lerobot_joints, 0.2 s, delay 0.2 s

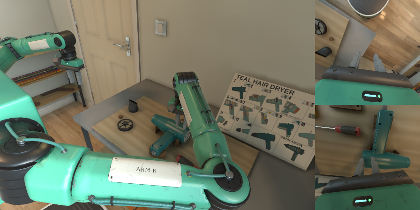R joints 79 55 -73 104 84 -100 31, 578 -315 137, 1 -3 -100, -28 96 -3, 21. L joints 88 58 -73 128 100 -103 91, 434 245 209, -1 -1 -100, -35 94 0, 40. Torso joints 572. Base. Camera 67 -594 651, 63 51 -58, 64 -77 2
{"right_j1.pos": 78.6, "right_j2.pos": 54.9, "right_j3.pos": -72.7, "right_j4.pos": 104.0, "right_j5.pos": 84.0, "right_j6.pos": -100.1, "right_j7.pos": 31.5, "right_grip.pos": 19, "left_j1.pos": 88.4, "left_j2.pos": 58.3, "left_j3.pos": -72.6, "left_j4.pos": 128.4, "left_j5.pos": 100.0, "left_j6.pos": -102.9, "left_j7.pos": 91.4, "left_grip.pos": 36, "t1.pos": 572.0, "forward.pos": 0.0, "left.pos": 0.0, "turn_left.pos": 0.0}

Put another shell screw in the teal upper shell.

{"right_j1.pos": 74.3, "right_j2.pos": 68.7, "right_j3.pos": -71.4, "right_j4.pos": 117.8, "right_j5.pos": 86.1, "right_j6.pos": -96.8, "right_j7.pos": 17.6, "right_grip.pos": 19, "left_j1.pos": 88.4, "left_j2.pos": 58.3, "left_j3.pos": -72.6, "left_j4.pos": 128.3, "left_j5.pos": 100.0, "left_j6.pos": -102.9, "left_j7.pos": 91.4, "left_grip.pos": 36, "t1.pos": 571.9, "forward.pos": 0.0, "left.pos": 0.1, "turn_left.pos": 0.0}
